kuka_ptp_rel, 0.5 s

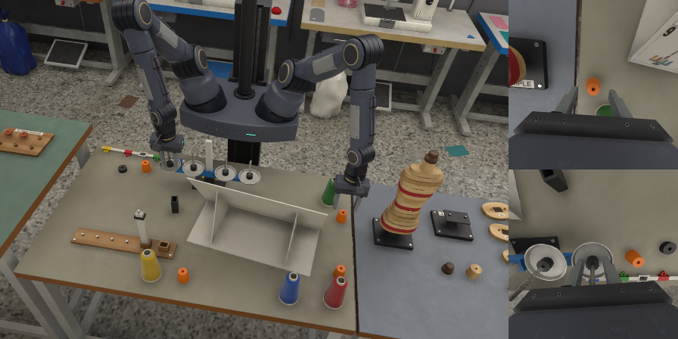R joints 2 38 -7 132 -66 17 -124, 321 -220 86, 0 0 -100, 4 -100 0, 36. L joints 23 39 -20 107 4 17 -42, 396 432 69, 13 0 -99, 0 -100 0, 60. Torso joints 569. Base. Camera 1326 177 1099, -71 -6 -70, -14 99 6

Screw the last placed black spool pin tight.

R: PTP_REL {A1 0.19, A2 0.12, A3 0.25, A4 -0.20, A5 0.48, A6 0.36, A7 -0.19}
R: GRIP(0.0)
